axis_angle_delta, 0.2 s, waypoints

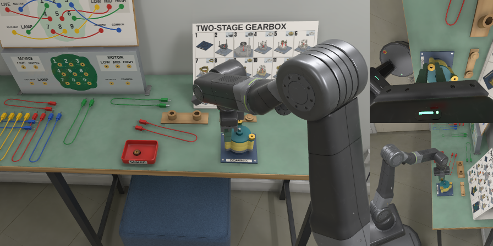R 555 81 89, 0 0 -100, 95 -31 0, 18. Base. Camera -88 352 861, 68 -15 -71, -29 -95 -8

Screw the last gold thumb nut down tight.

position: 0.0 0.0 0.0; rotation: 0.00 0.00 -1.00 17.5; gripper: 3.3
